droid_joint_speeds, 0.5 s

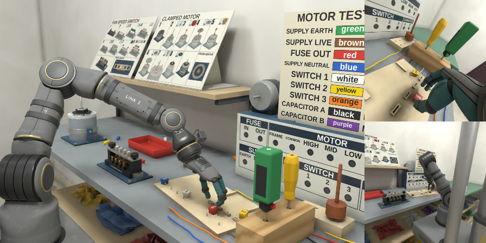R joints 133 -36 100 115 8 33 70, 439 -226 50, 21 -2 -98, -7 -100 0, 32, tips 12 17 104, 20 61 105, 5 61 105. Torso joints 412. Base. Camera -135 -810 442, 61 76 -23, 78 -63 0

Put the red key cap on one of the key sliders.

[0.07, -0.03, 0.10, 0.05, 0.04, -0.12, -0.02, 0.61, 0.000, 0.000, 0.000, 0.000, 0.000, 0.000, 0.000, 0.000, 0.000, 0.000, 0.000, 0.000, 0.000]
